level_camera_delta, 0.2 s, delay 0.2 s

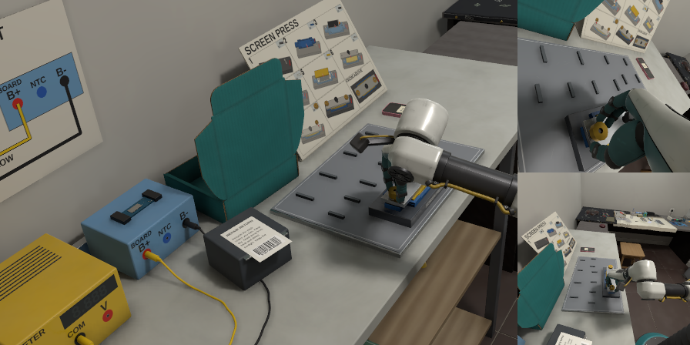R 186 700 1008, 1 100 0, -9 1 100, 29, tips 15 25 124, 24 69 125, 6 69 125, -10 42 59, -21 40 54. Base. Camera 771, -6 53 85, 99 12 0

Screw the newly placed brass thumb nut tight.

R501499500500396501501t500500500i500500500m500500500r500497505l500500504 B500500500
